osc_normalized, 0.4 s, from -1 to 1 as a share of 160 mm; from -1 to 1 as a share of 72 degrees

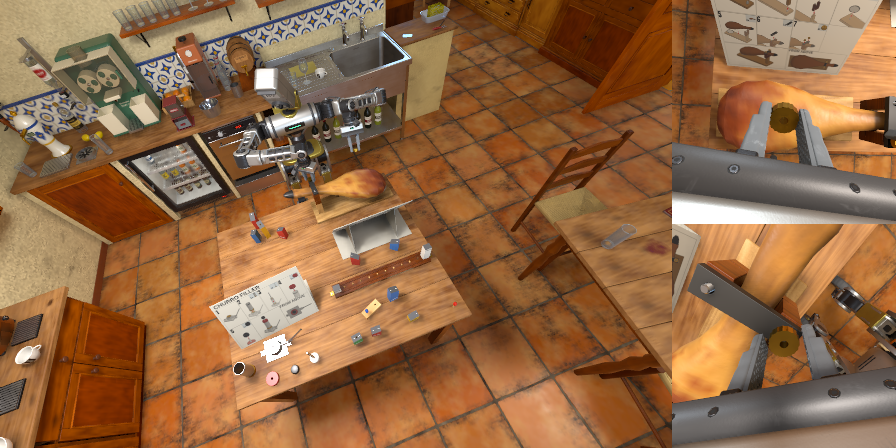R 393 -21 273, 0 0 -100, -65 -76 0, 38. L 430 248 412, 50 -7 -87, -13 -99 0, 27. Base. Camera 1491 -58 1421, -55 6 -83, 31 94 -14

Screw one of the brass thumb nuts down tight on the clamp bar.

[0.000, 0.000, 0.001, 0.005, -0.004, 0.628, 0.31, 0.000, 0.000, 0.000, 0.000, 0.000, 0.000, 1.00, 0.000, 0.000, 0.000]
